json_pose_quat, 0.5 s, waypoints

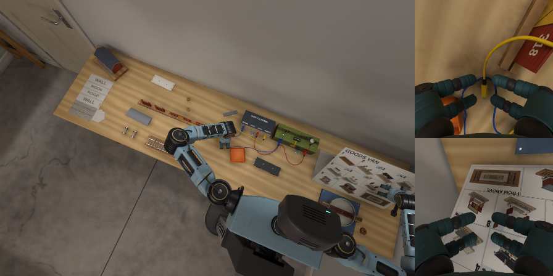R 411 -574 179, 34 -34 -88, 6 94 -34, 21, tips 19 -19 109, 19 19 109, -19 19 109, -19 -18 109. L 383 306 14, -2 4 -100, 92 40 0, 21, tips 19 19 109, 19 -18 109, -19 -19 109, -19 18 109. Base. Camera 46 277 1294, 23 9 -97, 39 -92 1
{"right": {"position": [0.411, -0.574, 0.179], "rotation": [0.173, -0.003, 0.969, -0.175], "gripper": 0.021, "thumb": [0.019, -0.019, 0.109], "index": [0.019, 0.019, 0.109], "middle": [-0.019, 0.019, 0.109], "ring": [-0.019, -0.018, 0.109]}, "left": {"position": [0.383, 0.306, 0.014], "rotation": [0.020, -0.548, -0.836, -0.012], "gripper": 0.021, "thumb": [0.019, 0.019, 0.109], "index": [0.019, -0.018, 0.109], "middle": [-0.019, -0.019, 0.109], "ring": [-0.019, 0.018, 0.109]}, "base": [0.000, 0.000, 0.000]}

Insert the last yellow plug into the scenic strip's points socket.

{"right": {"position": [0.411, -0.574, 0.178], "ring": [-0.019, -0.019, 0.109]}, "left": {"position": [0.381, 0.308, -0.014], "rotation": [0.019, -0.548, -0.836, -0.013]}}
